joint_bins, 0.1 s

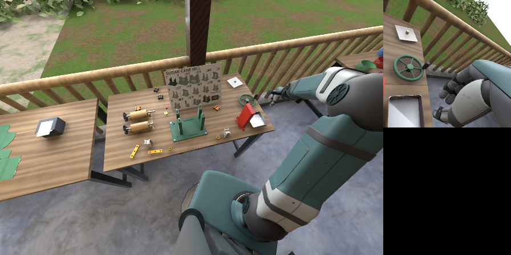R joints 1 30 103 10 0, 660 2 1025, 0 0 -100, 100 -2 0, 17, tips 15 31 125, 21 63 126, 4 63 125. Torso joints 692. Base. Head 26 61. Camera -1 202 1626, 44 21 -87, 44 -90 0

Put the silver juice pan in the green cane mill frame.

128 132 123 134 122 46 128 128 128 128 128 128 128 128 128 128 128 128 128 128 128
